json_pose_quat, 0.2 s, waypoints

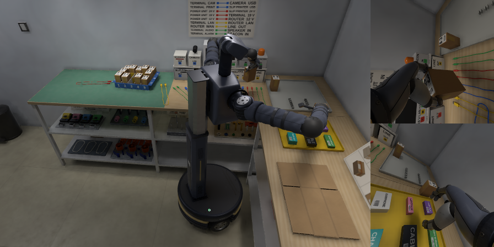R 582 -210 169, 23 21 -95, 72 62 31, 64, tips 15 7 124, 24 86 126, 7 87 126, -10 40 66, -21 39 60. L 458 383 234, -14 48 -87, -96 -28 0, 73, tips 15 -4 124, 24 -92 126, 6 -93 125, -10 -42 56, -22 -42 51. Base. Camera -506 -1135 1091, 21 75 -62, 96 -29 -3
{"right": {"position": [0.582, -0.210, 0.169], "rotation": [0.064, 0.413, 0.897, 0.144], "gripper": 0.064, "thumb": [0.015, 0.007, 0.124], "index": [0.024, 0.086, 0.126], "middle": [0.007, 0.087, 0.126], "ring": [-0.010, 0.040, 0.066], "little": [-0.021, 0.039, 0.060]}, "left": {"position": [0.458, 0.383, 0.234], "rotation": [0.155, -0.773, 0.580, 0.205], "gripper": 0.073, "thumb": [0.015, -0.004, 0.124], "index": [0.024, -0.092, 0.126], "middle": [0.006, -0.093, 0.125], "ring": [-0.010, -0.042, 0.056], "little": [-0.022, -0.042, 0.051]}, "base": [0.000, 0.000, 0.000]}

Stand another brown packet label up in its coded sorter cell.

{"right": {"position": [0.582, -0.210, 0.168], "middle": [0.006, 0.087, 0.126]}, "left": {"position": [0.457, 0.383, 0.234], "gripper": 0.058, "thumb": [0.016, -0.029, 0.123], "index": [0.024, -0.079, 0.126], "middle": [0.006, -0.080, 0.125], "ring": [-0.010, -0.043, 0.056]}, "base": [0.000, 0.000, 0.116]}
